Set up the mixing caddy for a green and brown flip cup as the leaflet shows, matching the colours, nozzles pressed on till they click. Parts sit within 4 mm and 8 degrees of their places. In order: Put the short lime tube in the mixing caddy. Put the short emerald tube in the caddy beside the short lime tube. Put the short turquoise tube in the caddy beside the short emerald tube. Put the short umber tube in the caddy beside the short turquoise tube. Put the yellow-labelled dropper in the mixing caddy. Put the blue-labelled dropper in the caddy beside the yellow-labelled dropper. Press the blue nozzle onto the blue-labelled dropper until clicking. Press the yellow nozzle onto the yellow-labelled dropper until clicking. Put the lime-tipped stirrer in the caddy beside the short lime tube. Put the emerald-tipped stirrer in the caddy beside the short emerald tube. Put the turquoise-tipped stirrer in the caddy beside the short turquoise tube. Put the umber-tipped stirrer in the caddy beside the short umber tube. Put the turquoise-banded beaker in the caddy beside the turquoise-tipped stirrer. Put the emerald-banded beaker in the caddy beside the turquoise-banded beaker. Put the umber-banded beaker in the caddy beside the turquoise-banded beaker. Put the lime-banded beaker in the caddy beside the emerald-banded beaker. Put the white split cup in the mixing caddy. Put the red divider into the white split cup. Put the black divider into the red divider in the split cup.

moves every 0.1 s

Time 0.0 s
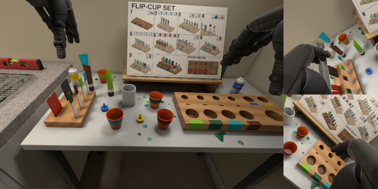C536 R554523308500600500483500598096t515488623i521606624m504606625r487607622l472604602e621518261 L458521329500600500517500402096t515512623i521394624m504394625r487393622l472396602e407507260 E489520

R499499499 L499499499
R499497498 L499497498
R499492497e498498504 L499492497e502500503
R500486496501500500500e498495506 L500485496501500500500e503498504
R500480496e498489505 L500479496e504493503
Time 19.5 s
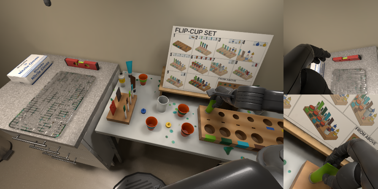C551 R586622340501600506525494597010t515535624i524559626m507560625r490543556l478542551e632540265 L435523364500600500529500404096t515512623i521394624m504394625r487393622l472396602e410524288 E483550

Rt500498500i500502500m500502500
Rt500494500i500506500m500506500r500499501l500499501
Rr500498504
Ri500503500m500503500l501498505
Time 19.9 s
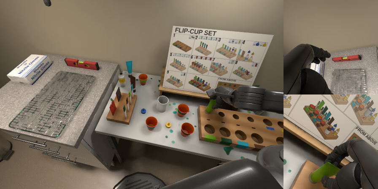C551 R586622339501600506525494597021t515529624i524565626m507565625r490541559l478540552e632540265 L435523364500600500529500404096t515512623i521394624m504394625r487393622l472396602e410524288 E483550

Rr500499507l501499504
R499497499m499500500
R499489499r500500504l500500502
R500478500r500500502
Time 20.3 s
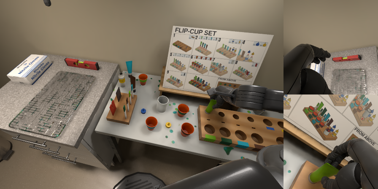C551 R586620339501600506525494597022t515528624i524565626m506566625r490540565l478539556e632539264 L435523364500600500529500404096t515512623i521394624m504394625r487393622l472396602e410524288 E483550

R500468500l500500502
R500461499500499500500r500500501
R500453498499497500500l500500502
R505447497499496500500t500497500i500503500m500503500e500489473
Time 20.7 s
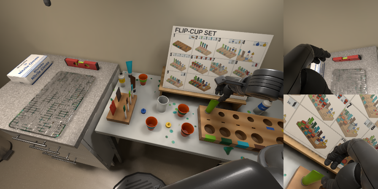C551 R586604339501600505523495597022t515528624i524565626m506566625r490540566l478539559e633535258 L435523364500600500529500404096t515512623i521394624m504394625r487393622l472396602e410524288 E483550

R520454491500495500500
R536468484500494500500l501500501
R549483478499494500500
R554492477499495500500e486476449
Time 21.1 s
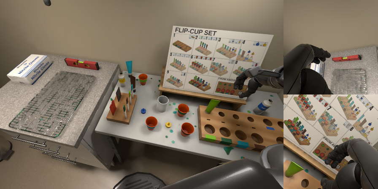C551 R601593333501600504515496599027t515526624i524568626m506568625r490540566l479539560e630527240 L435523364500600500529500404096t515512623i521394624m504394625r487393622l472396602e410523289 E483550

R557498480500495500500e486481459
R558499486500495500500e489488472
R559499499499495500500e497498490
R555499513499495500500
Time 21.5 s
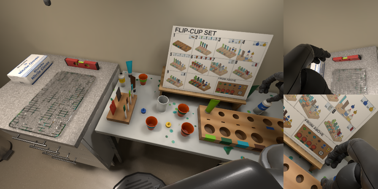C551 R621593329500600504510496599027t515526624i524568626m506568625r490540566l479539560e626522229 L435522364500600500529500404096t515512623i521394624m504394625r487393622l472396602e410523289 E483550

R548499530499494500500
R540500541499494499500
R532500550500494499500
R527501554500495499500
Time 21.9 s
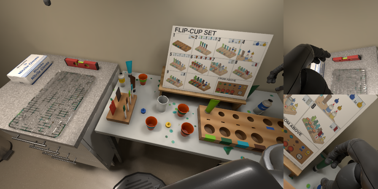C551 R639593346499600503501497600027t515526624i524568626m506568625r490540566l479539560e631530241 L435522364500600500529500404096t515512623i521394624m504394625r487393622l472396602e409523288 E483550

R524506554500495499500
R522515550499495499500
R517529539500495499500
R512538528500495499500
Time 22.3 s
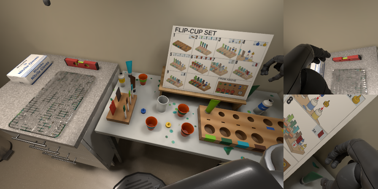C551 R648601363499600502494498600027t515526624i524568626m506568625r490540566l479539560e632541262 L435523364500600500529500404096t515512623i521394624m504394625r487393622l472396602e409523288 E483550

R506536514500496498500
R502527505
R500514499
hold
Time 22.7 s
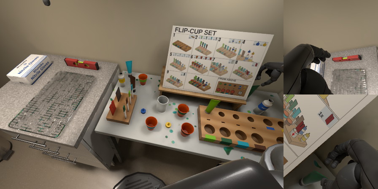C551 R649611366500600502491498600027t515526624i524568626m506568625r490540566l479539560e631544269 L435523364500600500529500404096t515512623i521394624m504394625r487393622l472396602e409523288 E483550

R499499498
hold
R499499499
R499503499500499500500
R498511499
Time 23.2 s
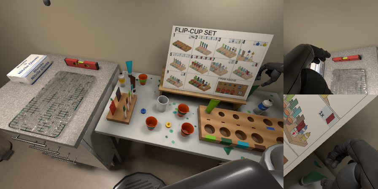C551 R649611366500600502491498600027t515526624i524568626m506568625r490540566l479539560e631544269 L435523364500600500529500404096t515512623i521394624m504394625r487393622l472396602e409523288 E483550

R498519499
R499524499
R499524499
R498521499
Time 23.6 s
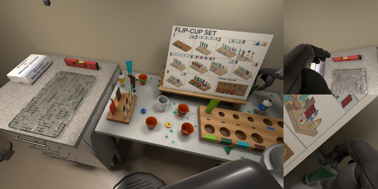C551 R649620366500600501490499600027t515526624i524568626m506568625r490540566l479539560e631546272 L435523364500600500529500404096t515512623i521394624m504394625r487393622l472396602e409523288 E483550

R499514499
R499507499
hold
hold
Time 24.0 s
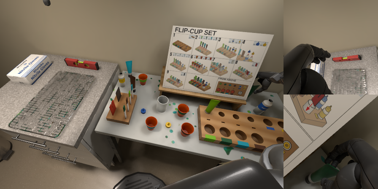C551 R649625366500600501490499600027t515526624i524568626m506568625r490540566l479539560e631547273 L435523364500600500529500404096t515512623i521394624m504394625r487393622l472396602e409523288 E483550

Rt500505500i500494500m500495500
hold
Rt500505500i500494500m500495500
Rt500504500i500494500m500495500
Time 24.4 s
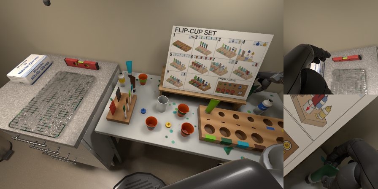C551 R649625366500600501490499600016t515531624i524562626m506563625r490540566l479539560e631547273 L435523364500600500529500404096t515512623i521394624m504394625r487393622l472396602e409523288 E483550

Rt500504500i500494500m500495500
Rt500504500i499494500m500495500
Rt500504500i499495500m500495500
Rt500499500i499499499m500495500
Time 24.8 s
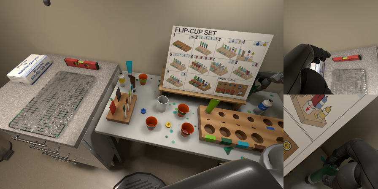C551 R649624366500600502491498600009t515533625i524557627m506557626r490540566l479539560e631547273 L435523364500600500529500404096t515512623i521394624m504394625r487393622l472396602e409523288 E483550

Rt500506498i499495498m500498499
Rt501515495i499492497m500496497r500500498l500500498
Rt502524491i498489496m500493495r500500497
Rt503524491i498488496m499490495r500500497l501500497
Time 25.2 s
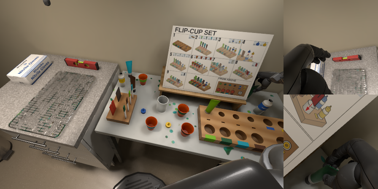C551 R649624366500600502490498600006t514534624i524555626m507557625r490540564l479539558e631547273 L435523364500600500529500404096t515512623i521394624m504394625r487393622l472396602e409523288 E483550

Rr500500497
Ri497488495r500500497l501500498
R499493499r500500497l500500498
R499482499500501500500r500500497l500500498
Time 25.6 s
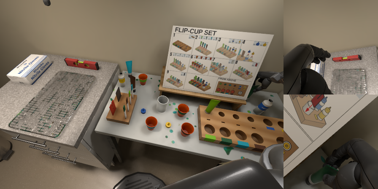C551 R649623366500600501491499600006t514534624i524555626m506557625r490540560l479539555e631547273 L435523364500600500529500404096t515512623i521394624m504394625r487393622l472396602e409523288 E483550

R499467499500502500500
R498452499500504500500t504523491r500501497l500501498
R497442495500505500500
R494440489500505500500
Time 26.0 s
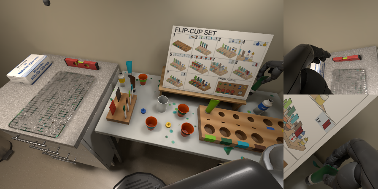C551 R648605365500600502496499600006t514534624i524555626m505557625r491541557l479540553e632543267 L435523364500600500529500404096t515512623i521394624m504394625r487393622l472396602e409523288 E483550

R488448476500505500500r499501499l500501498
R481462462500506500500e503481456
R474479451500506501500e500478448
R469490447500506501500r500501499
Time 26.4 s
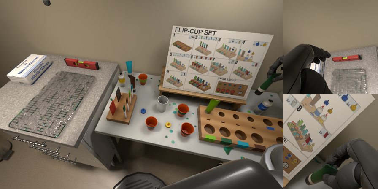C551 R641592351500600502504498600006t514535624i524555626m505557625r490542557l478541551e633535251 L435523364500600500529500404096t515512623i521394624m504394625r487393622l472396602e409523288 E483550

R462497450500505501500
R453500459499505501500
R448500473499505501500
R449500486499505501500e495487493
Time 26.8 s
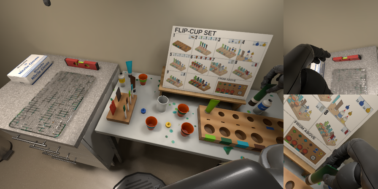C551 R624592337501600502511498599006t514535624i524555626m505557625r490542556l478541551e629525237 L435523364500600500529500404096t515512623i521394624m504394625r487393622l472396602e410524289 E483550

R452504496500504501500e500497504
R451511500500504500500e504505513
R455523500499505500500
R465537500499505501500
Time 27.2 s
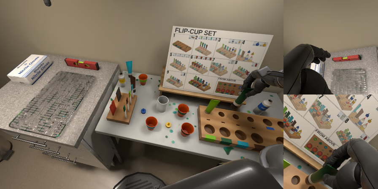C551 R606599336501600501517499599006t514535624i524555626m505557625r490542556l478541551e630526240 L435523364500600500529500404096t515512623i521394624m504394625r487393622l472396602e410524289 E483550

R479541500500505501500
R489535500
R496521500500502500500
R499509499500501500500
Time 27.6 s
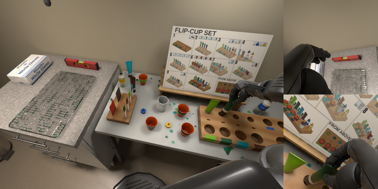C551 R602611336500600501521499598006t514535624i524555626m505557625r490542556l478541551e632531248 L435523364500600500529500404096t515512623i521394624m504394625r487393622l472396602e410524288 E483550

hold
hold
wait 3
R500499500
R500499500
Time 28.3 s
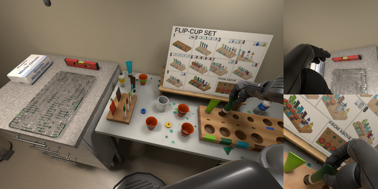C551 R603611336500600501521499598006t514535624i524555626m505557625r490542556l478541551e632531248 L435523364500600500529500404096t515512623i521394624m504394625r487393622l472396602e410524288 E483550

hold
hold
R499500500501505500500
R499501500502509500500
R498502500502508500500
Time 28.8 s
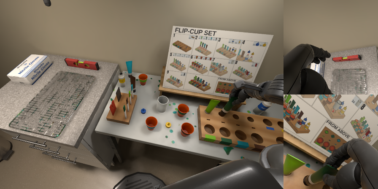C551 R603612337500600503528497596006t514535624i524555626m505557625r490542556l478541551e632532248 L435523364500600500529500404096t515512623i521394624m504394625r487393622l472396602e410524288 E483550

R499502500
hold
R499499499
hold
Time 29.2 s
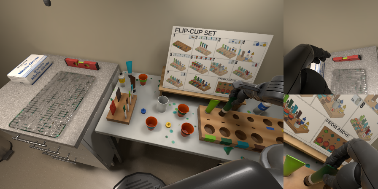C551 R603612337500600503530497595006t514535624i524555626m505557625r490542556l478541551e632533249 L435523364500600500529500404096t515512623i521394624m504394625r487393622l472396602e410524288 E483550

hold
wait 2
R499500500
hold
R499502500
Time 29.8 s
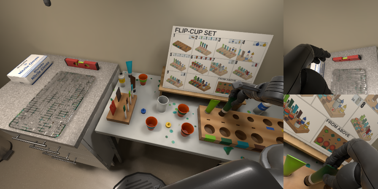C551 R603613337500600503530497595006t514535624i524555626m505557625r490542556l478541551e632533249 L435523364500600500529500404096t515512623i521394624m504394625r487393622l472396602e410524288 E483550

R499504499
R499506499t505523491m500490495r500501500
R499506499
R499508500
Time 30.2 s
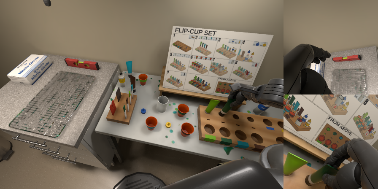C551 R603615337500600503530497595006t515535624i524555626m506557625r490543556l478541551e633534250 L435523364500600500529500404096t515512623i521394624m504394625r487393622l472396602e410524288 E483550

R499510500
R499512499
R499511499
R499510499
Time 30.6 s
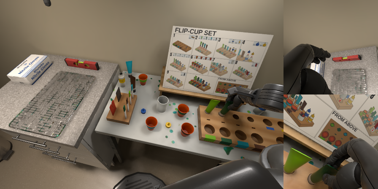C551 R603620337500600503530497595006t515535624i524556626m506557625r490543556l478541551e633535252 L435523364500600500529500404096t515512623i521394624m504394625r487393622l472396602e410524288 E483550

R499506500
R499503500
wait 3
Rt503517494i498491496m500493496
Rt501506499i499497499m500497499
Rt500499500i500501500m500501500
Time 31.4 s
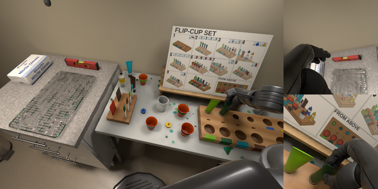C551 R603622337500600504529497595007t515534624i524556626m507557625r490543556l478541551e633536254 L435523364500600500529500404096t515512623i521394624m504394625r487393622l472396602e410524289 E483550

Rt500499500i500501500
R499500499t500499500i500502500m500502500
Rt500498500i500502500m500502500
Rt500495500i500507500m500506500r500499501l500499501
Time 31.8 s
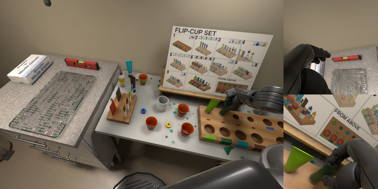C551 R603622337500600503530497595012t515532624i524558626m506559625r490543556l478541551e633536253 L435523364500600500529500404096t515512623i521394624m504394625r487393622l472396602e410524289 E483550

Rt500494500i500508500m500506500r500500503l501498503
Rt500497500i500505500r500498506l500499505
Rt501500500r500499503l500499503
R499497500t500501500r500497504l500500502
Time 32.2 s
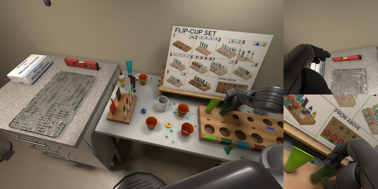C551 R602622337500600503530497595023t515527624i524565626m507565625r490541561l478540555e633536253 L435523364500600500529500404096t515512623i521394624m504394625r487393622l472396602e410524288 E483550

R499489500t500501500r500498503l500500502
R499479499r500499503
R499469499r500500502l500500502e499493485
R496465500501499500500t500498500i500503500m500503500
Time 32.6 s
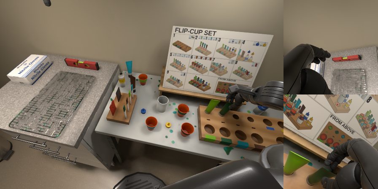C551 R602616337500600503529497595022t515528624i524565626m507565625r490539565l478539557e633534250 L435523364500600500529500404096t515512623i521394624m504394625r487393622l472396602e410524288 E483550

R481470504502497500500t500497500r500501501l501500502
R464481507502495500500r500501501
R449491511502494499500
R443496514502494499500
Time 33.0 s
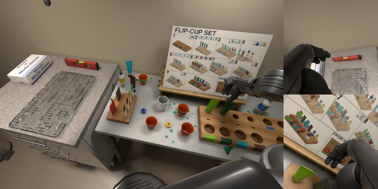C551 R591607340500600506524494597028t515525624i524568626m507568625r490540566l479539559e633536254 L435523364500600500529500404096t515512623i521394624m504394625r487393622l472396602e410523289 E483550

R440499515502494499500
R440499514503495500500
R440499514503495500500
R441499515503494499500
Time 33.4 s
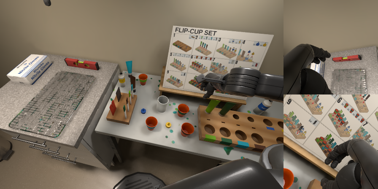C551 R568607345500600509517491598028t515525624i524568626m507568625r490540566l479540559e630546275 L435523364500600500529500404096t515512623i521394624m504394625r487393622l472396602e410523288 E483550

R443499518503494499500
R444499520503494499500
R445499523503494500500e466524551
R446499526503494500500e462520548
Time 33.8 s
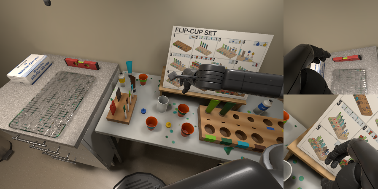C551 R547607353501599513509487599028t515525624i524568626m507568625r490540566l479540559e619558296 L435523364500600500529500404096t515512623i521394624m504394625r487393622l472396602e410523288 E483550

R448499530503494500500
R450499532503495500500
R453499535503495500500
R454499537503494500500
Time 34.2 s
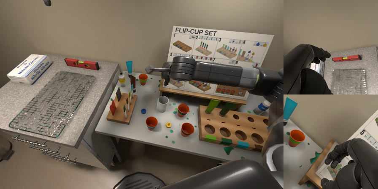C551 R527607366500599516502484599028t515525624i524568626m507568625r490540566l479540559e604565312 L435523364500600500529500404096t515512623i521394624m504394625r487393622l472396602e410523288 E483550

R457498540504494500500e461507526
R459498542504494500500e463503523
R460499543504494500500e462501521
R461499544503494501500
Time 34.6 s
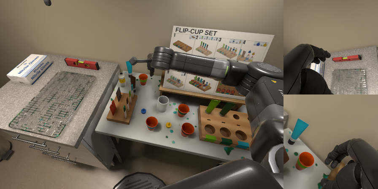C551 R511607383499598520494480598028t515525624i524568626m507568625r490540566l479540559e588566322 L436523364500600500529500404096t515512623i521394624m504394625r487393622l472396602e410523288 E483550

R461498545504494501500
R462498544504495501500
R461499544504494501500
R462499544504494501500e452496512
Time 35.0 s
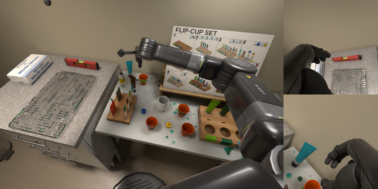C551 R496607400497597523486477596028t515525624i524568626m507568625r490540566l479540559e571567328 L436523364500600500529500404096t515512623i521394624m504394625r487393622l472396602e410523288 E483550

R464499543504495501500
R467500539504495500500
R477506527503496501500
R488511516
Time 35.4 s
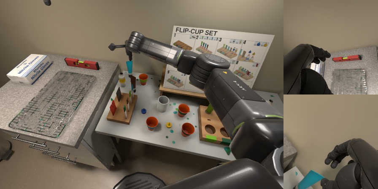C551 R484608414495597525480474595028t515525624i524568626m507568625r490540566l479540559e553566330 L436523364500600500529500404096t515512623i521394624m504394625r487393622l472396602e411523288 E483550

R497509506502499501500
hold
R502500499
R502500499500500500500
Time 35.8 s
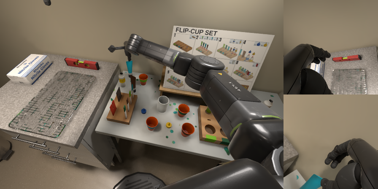C551 R482611417494596527479472594028t515525624i524568626m507568625r490540566l479540559e551567330 L436523364500600500529500404096t515512623i521394624m504394625r487393622l472396602e410523288 E483550

hold
hold
R500506499
R501515499
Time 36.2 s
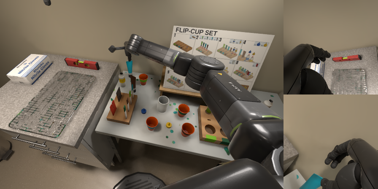C551 R482611418494596527479472594028t515525624i524568626m507568625r490540566l479540559e551567330 L436523364500600500529500404096t515512623i521394624m504394625r487393622l472396602e411523288 E483550

R501524499
R501525499
R500523499
R500518499
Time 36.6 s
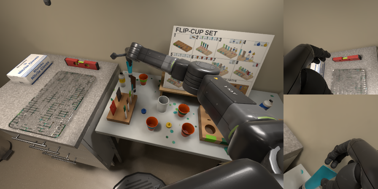C551 R482621418494596527479473594028t515525624i524568626m507568625r490540566l479540559e549572329 L436523364500600500529500404096t515512623i521394624m504394625r487393622l472396602e410523288 E483550

R500510498
hold
hold
R501499499t500504500i500496500m500497500
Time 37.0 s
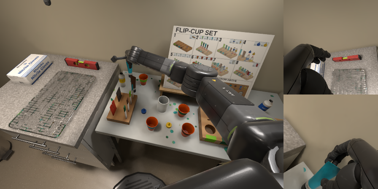C551 R482624417494596527479472594028t515525624i524568626m507568625r490540566l479540559e549573328 L436523364500600500529500404096t515512623i521394624m504394625r487393622l472396602e411523288 E483550

Rt500506500i500493500m500495500
Rt500506500i500493500m500495500
Rt500505500i500493500m500495500
Rt500505500i500493500m500495500
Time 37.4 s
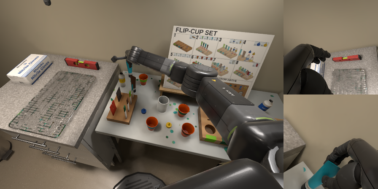C551 R482624418494596527479472594014t515532625i524560626m507562625r490540566l479540559e549574328 L436523364500600500529500404096t515512623i521394624m504394625r487393622l472396602e411523288 E483550

Rt500505500i500493499m500495500
Rt500500499i499498499m500495500
Rt501503499i499497499m500499500
Rt502512497i498494498m499497498r500500499l500500499
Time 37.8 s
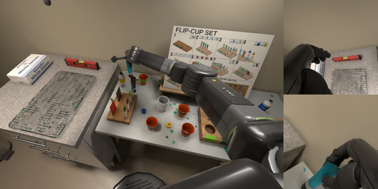C551 R482624418494596527479472594010t514532625i524557626m507558626r490540566l479540559e549573328 L436523364500600500529500404096t515512623i521394624m504394625r487393622l472396602e410523288 E483550

Rt502521494i498490497m499494497r500500497l500500497
Rt503525491i497487495m499490495
Rt503523491i497486495r500500497l501500498
R500496499t503523491m500489495r500500497l501501498
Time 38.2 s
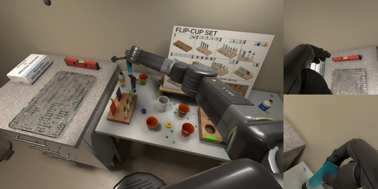C551 R482624418494596527479473594007t514535624i523556626m506558625r490540563l479540556e549573328 L436523364500600500529500404096t515512623i521394624m504394625r487393622l472396602e411523288 E483550

R500488499r500500497l501501498
R500476499500501500500r500500497l500500498e502487504
R500460499500503500500r500500497l500500498e503479506
R501448499500504500500
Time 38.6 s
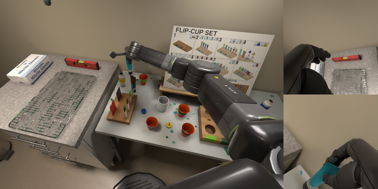C551 R482617418494596527481473594006t514535624i523556626m507558625r491540559l479540553e550569329 L436523364500600500529500404096t515512623i521394624m504394625r487393622l472396602e410523288 E483550

R500440498500505500500r500501498l500501498
R502439495500505499500
R506441486500505499500
R513447476500505500500r499501499l500501499e522477503
